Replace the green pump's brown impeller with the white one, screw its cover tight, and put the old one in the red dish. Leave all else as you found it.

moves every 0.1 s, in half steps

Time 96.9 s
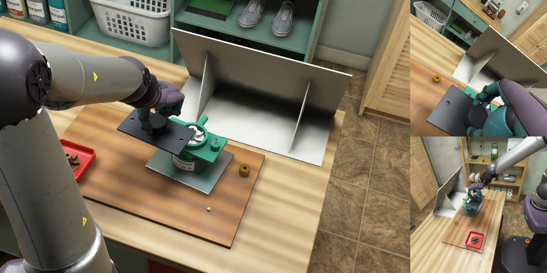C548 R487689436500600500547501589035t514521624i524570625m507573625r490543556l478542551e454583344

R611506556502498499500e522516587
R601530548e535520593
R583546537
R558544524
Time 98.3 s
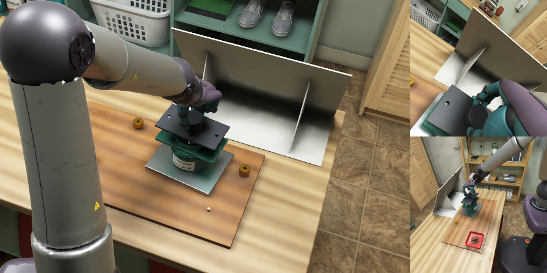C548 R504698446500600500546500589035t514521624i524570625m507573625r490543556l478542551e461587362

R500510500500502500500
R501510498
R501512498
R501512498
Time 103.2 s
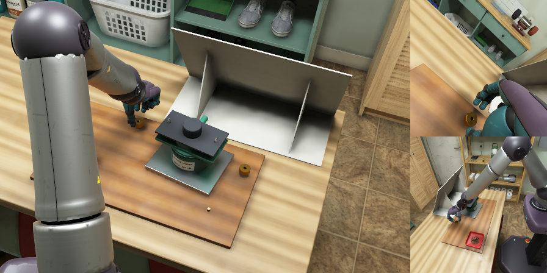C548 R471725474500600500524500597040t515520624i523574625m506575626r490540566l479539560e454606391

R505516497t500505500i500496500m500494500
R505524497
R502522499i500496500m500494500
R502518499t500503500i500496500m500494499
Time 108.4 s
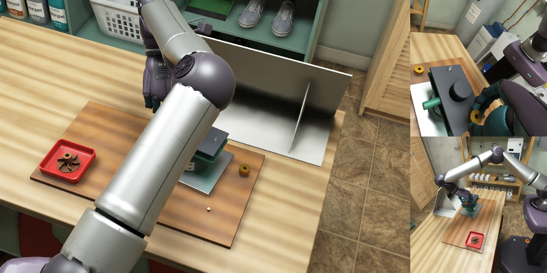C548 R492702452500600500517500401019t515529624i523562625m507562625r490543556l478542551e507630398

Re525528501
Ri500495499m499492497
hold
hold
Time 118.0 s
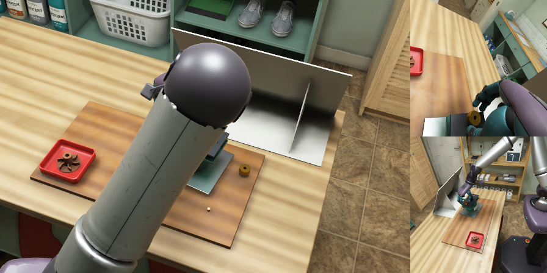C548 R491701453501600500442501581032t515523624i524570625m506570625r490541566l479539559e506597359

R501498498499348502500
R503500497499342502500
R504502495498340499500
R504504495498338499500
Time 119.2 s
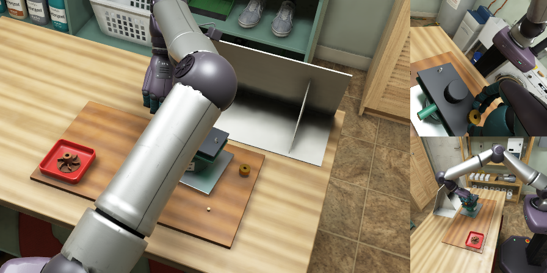C548 R492702452499600501502501400025t515527625i524566625m506567625r490541566l479539559e507629396

R497506495499438496500t500505500i500496500m500496500e518536509
Rt500500499i500496500m500496500
Rt500500499i500496500m500496500
Ri499500500m500496500
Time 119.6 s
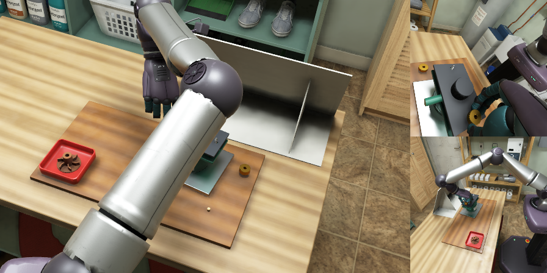C548 R491702452500600501521501402022t515526624i524563625m506562625r490541566l479539559e510633397

Rm500496500
Ri500499500m500501500
Rt500507499i500495499m500499499r500500499l500500499
R500500500500504500500t501512497i499492498m500496498r500500497l501500498
R502498501500522500500t501513497m500494498l501500497
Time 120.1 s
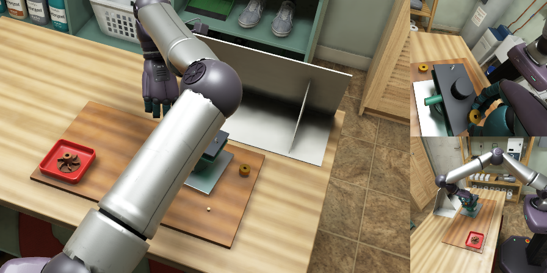C548 R491702452501600501520500402019t515528624i524562625m506561625r490541564l479539558e510633397

R502498501500550500500t500509498i499494498m500496498r500500497
R502498501500588500500t501509498i499493498m500495498r500500497l501500497
R502498499500618500500r500500497
R502498499500638500500t502511498r500500497l500501498
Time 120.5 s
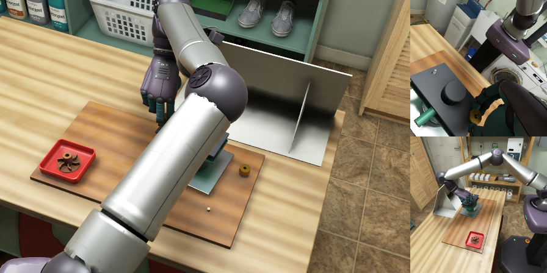C548 R491702453501600500474501403019t514528624i524562625m506561625r490540560l479539554e512635397

R502498499501648502500t502513497i499492498m500494498r500501497l500500498
R502498499501650502500t503514496i498491497m500493497l500501498
R503498497501652502500r500501498
R503498497499652502500r499501498l500501499
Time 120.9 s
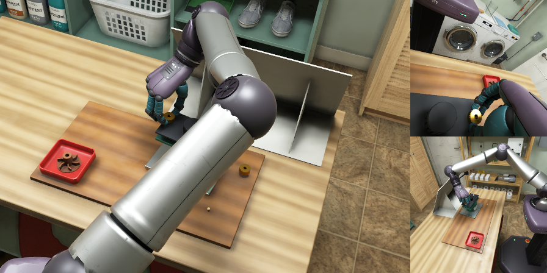C548 R491703453501600500412501452018t514528624i524562625m507561625r490541558l479540552e522631386

R503498497501652502500l500501499
R501498496501652502500
R501498496502652501500i499492498r500501499l500501499
R501498496502652501500
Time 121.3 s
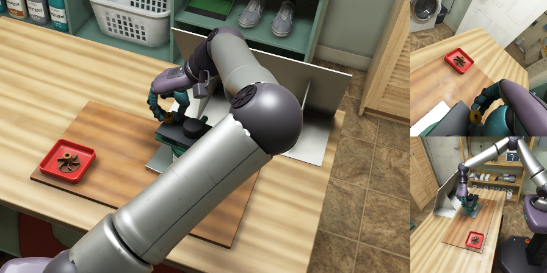C548 R491703453501600499405501532018t514528624i524562625m507561625r490542556l478541551e527619369

R502498494502652501500
R500500494502652501500
R500500494502646501500
R500500494502622499500t505515496
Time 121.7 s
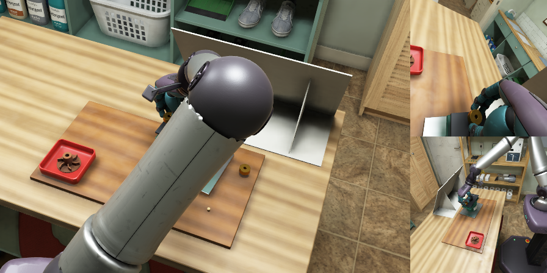C548 R492703453500600499458501591018t513528624i524561625m507561625r490543556l478542551e513601359

R500498494502596499500
R500498494502576499500e376452514
R498500493502568499500
R498500493502564499500
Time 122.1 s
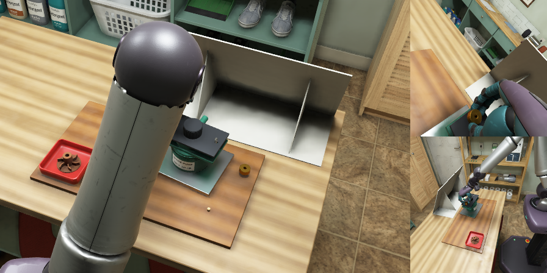C548 R492703453500600499501501600018t515528624i524562626m507561624r490543556l478542551e492591361

R497500495502560499500e370480527
R497498495500556500500
R497498495500554500500
R497498495501554498500e377504524
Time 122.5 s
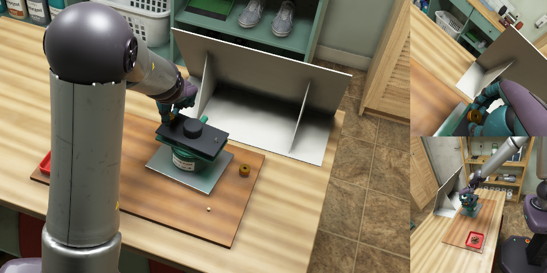C548 R492703453499600500532500595018t515528624i524562626m507561625r490543556l478542551e473589365

R495498495501556498500
R495500495501566498500e375520526
R497500497501580498500t505514497i498491497
R497498497501592498500e373540533
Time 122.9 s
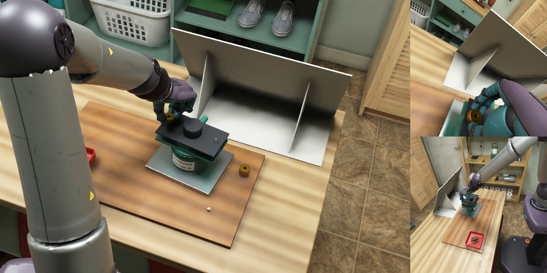C548 R492703452499600500564501577018t515529624i524562626m507561625r490543556l478542551e454591368

R496498499499610498500
R496498499501626498500
R498498499501640498500
R496498499501648498500
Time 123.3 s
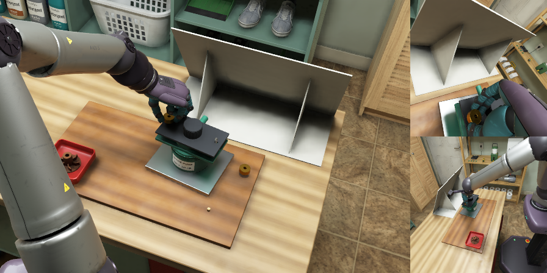C548 R492703452499600500598500519018t516528624i524562626m507561625r490543556l478542551e436600376

R496498499501650498500
R498500499498650499500
R498500499498650499500
R498500499500650500500
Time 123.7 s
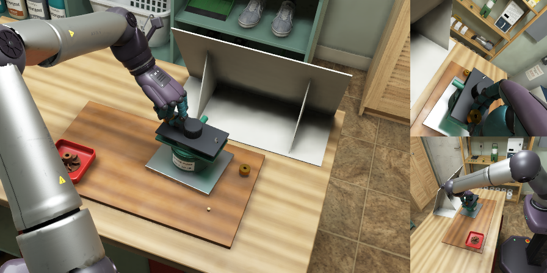C548 R492703452501600501581500441018t516529624i524562626m507561625r490543556l478542551e431615390

R500500500500650500500
R500500500499650502500
R502500501499650502500
R502500499499648502500
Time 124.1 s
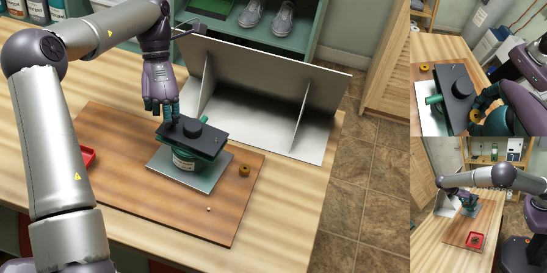C548 R491703453501600501512501401018t516529624i524563626m507561625r490543556l478542551e442627404

R502498499499632502500
R503498497499608504500e558522522
R503498497499572504500
hold
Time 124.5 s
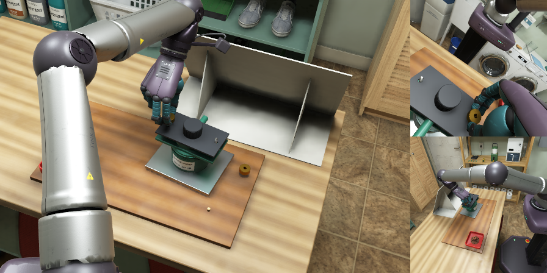C548 R491703453501600500457500410018t517529624i524563626m506561624r490543556l478542551e452631408

hold
Rt502512496i499491497m499495498
Rt501509497i499492498m499496499
Ri499493498
Rt501506499i499496499m500498500e495508503
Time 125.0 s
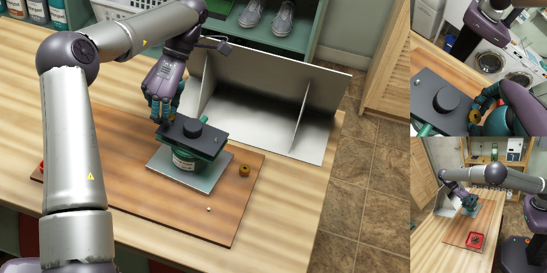C548 R491703453500600500454500411019t516528624i524562626m506560625r490543556l478542551e453631409

R503498497502502501500t501502500i500499500m501500500
Rt501499500i500502500m500502499
Rt501497500i500504500m500504499
R503498497500490500500t500495500i500508500m500508500r500499501l500499501
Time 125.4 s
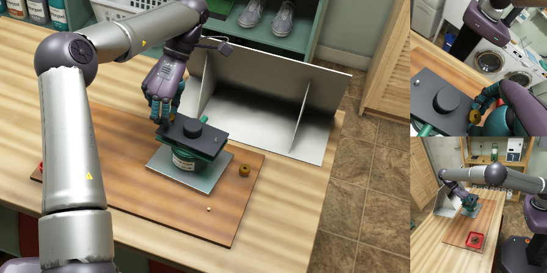C548 R491703453500600500453500412023t517526624i524564626m506563624r490543556l478542551e452632409

R502494499500468500500t499495500m500508501r500497503e483510502
R501492498500438500500t499499500i500504500r500498506l501498505
R501490498501400498500t499501500l501499504
R499490498501370498500r500500503
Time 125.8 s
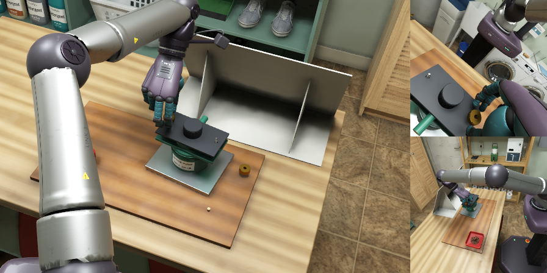C548 R492702453500600501478501402033t516523624i524571626m506570625r490540561l479539555e448632408

R499490498499350498500i499499500r500500502l500500502
R501492498498342499500r500500502
R501494498497340497500r500500502l500500502
R502496499499340498500r500500502
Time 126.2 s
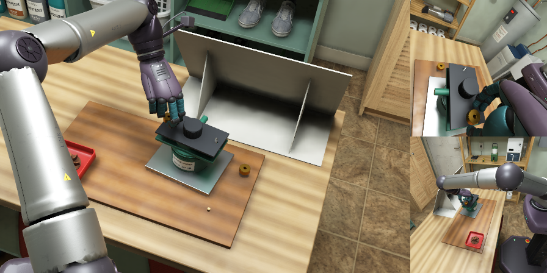C548 R492701453500600501557501418032t515523624i523570626m506571625r490540564l478539557e433624399

R501496498499338498500r500500502l500500502
R501496496499338498500
R499498496499338498500
R499500496501340498500l501500501
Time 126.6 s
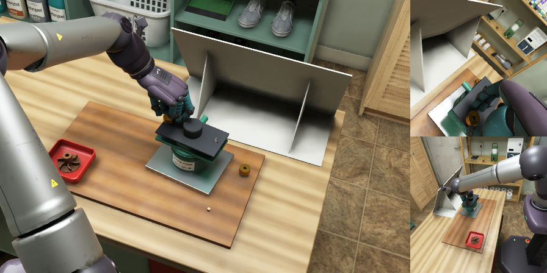C548 R492701453500600500600500491032t515523624i523570626m506571625r490540566l478539559e427609382

R497500497501342498500
R497500497501352498500
R497498497502378499500
R499496498502406499500
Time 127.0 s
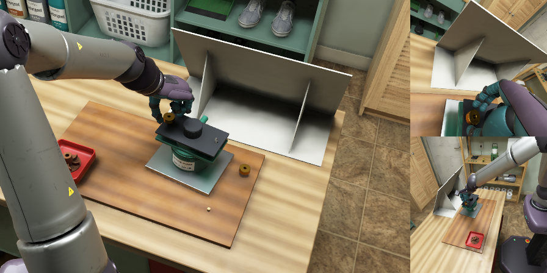C548 R492701452500600498575501566032t515523624i523570626m506571625r490540566l479539560e443594370

R499494498504426501500e608462468
R499496498502434501500
R501496496502438501500
R503496497502440501500e620484473
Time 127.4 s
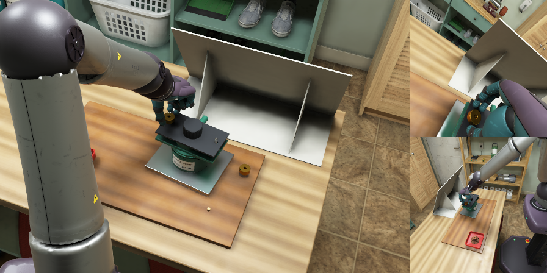C548 R491701453501600499543501590032t515523624i523570626m506571625r490540566l479539560e460589366

R503494497502442501500
R502494499501444502500e620500473
R501496498501444502500
R501496498501444502500e610512478
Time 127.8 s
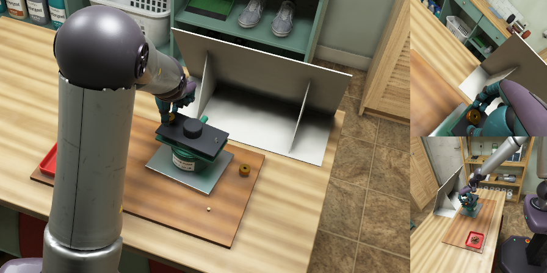C548 R492701452501600499514501599032t515523624i523570626m506571625r490540566l479539560e479588362

R501496498502438501500
R500496500502422501500e621532483
R500496500501406502500
R502496501499388502500
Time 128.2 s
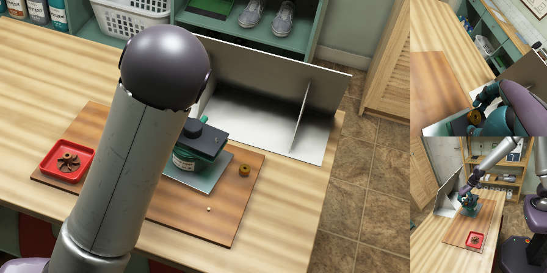C548 R491701452501600499474501597032t515523624i523570626m506571625r490540566l479539560e497592359

R502496499499370502500e630578519
R502496499501354502500
R503498497499346502500
R503500497499342502500
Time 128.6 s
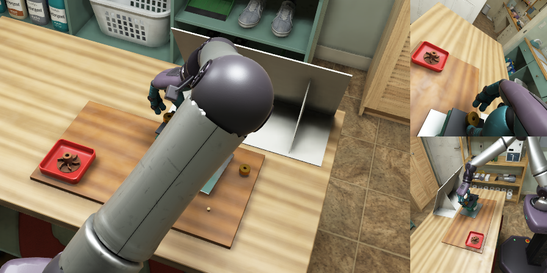C548 R491700453501600500416501554032t515523624i523570626m506571625r490540566l479539560e516605364

R502502494498340501500
R501504496498338501500
R501504496496338499500
R501504496497340497500
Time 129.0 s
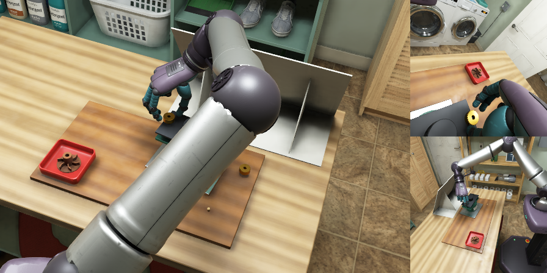C548 R492700453500600502405500470032t515523624i523570626m506571625r490540566l479539560e520621380

R499502496497340497500
R499504496495340496500
R497506497495340496500
R497508497495352495500t500505500i500494500m501495500
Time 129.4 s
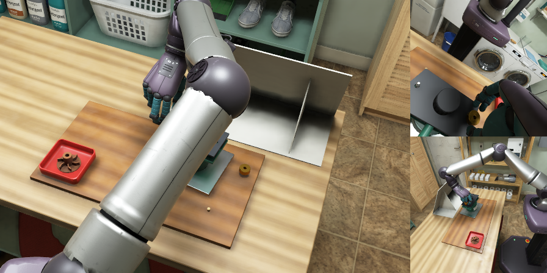C548 R492701453499600502462501407032t515523624i523570626m506571625r490540566l479539560e511629394

R497510497497376495500e471518529
R497508495499410496500t500505500i500493500m500495500e506532514
R499506496499448496500t499501500i500493500m500495500e521538508
Rt499500500i500498500m500495500
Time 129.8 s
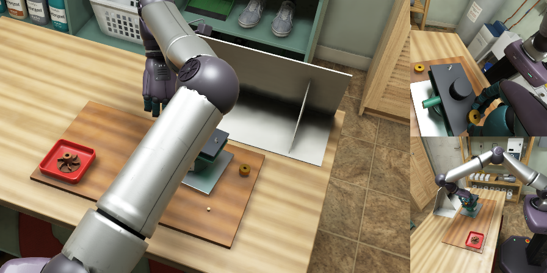C548 R491702452499600501518501402022t516526625i524563626m506564625r490540566l479539560e509632397

Ri500499499m500495500
Rm500495500
Rt501510498i499492498m500497498l500500499
R501500498500502500500t501518495i499488497m499494496r500500497l500500497
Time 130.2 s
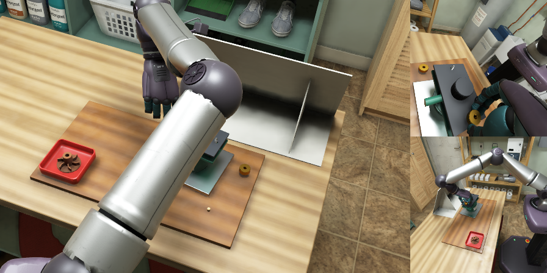C548 R491702452501600501521500402020t515526625i524562626m507561626r490540566l479539559e510633397

R502498501500518500500t502519494i498488496m499493496e495500505
R502498501500544500500t502518495i498489497r500500497l501500497
R502498501500580500500t502518495i498488497r500500497l501501498
R501498498500612500500t503519494i498487496m500492497l501501498
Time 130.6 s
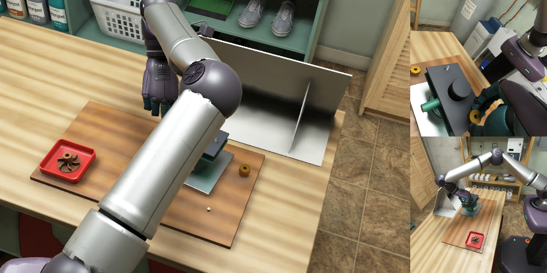C548 R491702452501600500503500400018t514528624i524561626m506561625r490540562l479540556e510634397

R502498499502634501500t504522493i497486495m500491496r500500497l500500498
R502498499501646502500t505524492i497485495m500490496l500500498
R502498499501650502500r500501497l500500498
R502498499501652502500l500501498e571466409
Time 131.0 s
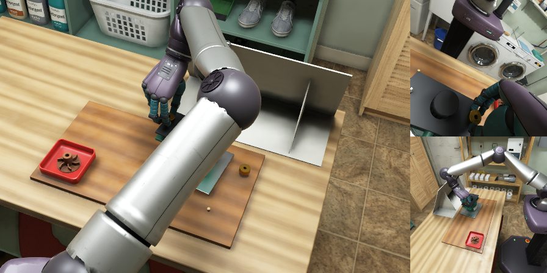C548 R491703453501600501434501424017t514528624i525561626m506561625r490540559l479540553e518633391

R502498499499652502500i497485494r500501498
R503498497501652502500
R503498497501652502500m499490495r500501499l500501499
R503498497502652501500
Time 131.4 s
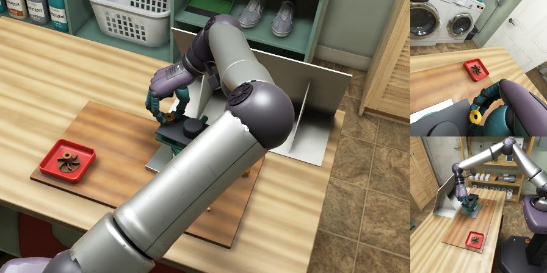C548 R491703453501600500400501496017t513528624i525560626m506560625r490541557l478541552e527624374

R501498496502652501500t506525492i496486495r499501499
R502498494502652501500
R502498494502652501500
R500500494502648501500
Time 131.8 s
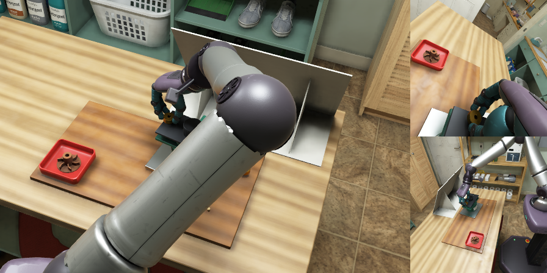C548 R492703453501600499430501571017t513528624i524560626m506560625r490542556l478542551e519607360

R500500494502628501500t507525492m500490496r500501499
R500498494502602499500
R500498494502582499500
R500500494502570499500e372458521
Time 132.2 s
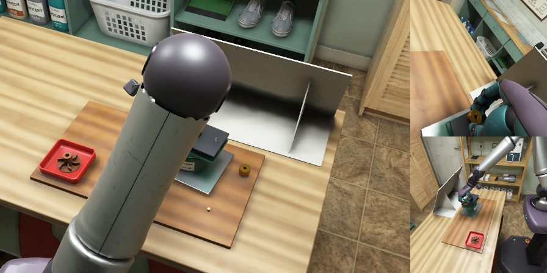C548 R492703453500600499484501599017t514528624i524561626m506561625r490543556l478542551e497593360

R498500493502566499500
R498500493500562500500e373478525
R497500495500558500500
R497500495500556500500e375496526
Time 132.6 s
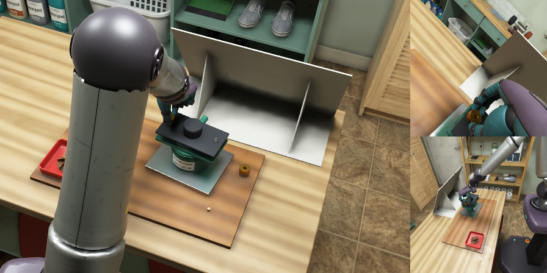C548 R492703453500600500519500598017t514529624i524561626m506561625r490543556l478542551e478589364

R497498495501554498500
R497498495501556498500e380510523
R497500495501564498500t507524491i497484494
R497500495501576498500e374528528
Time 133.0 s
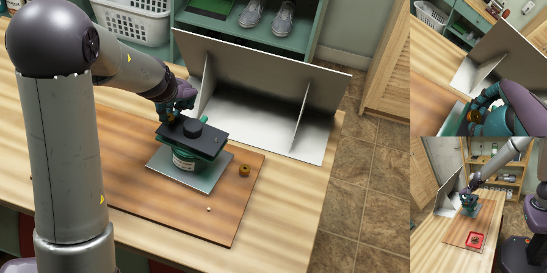C548 R492703453500600500548500588017t515529624i524561626m506561625r490543556l478542551e459590367

R497498497501586498500
R496498499501602498500
R496498499501622498500e384566551
R496498499501638498500
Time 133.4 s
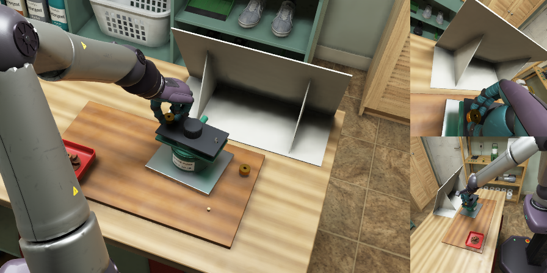C548 R492703452499600500585500552017t516529624i525562626m506560625r490543556l478542551e440596373

R496498499501646498500
R496498499501648498500
R498498501500650500500
R498498501500650500500
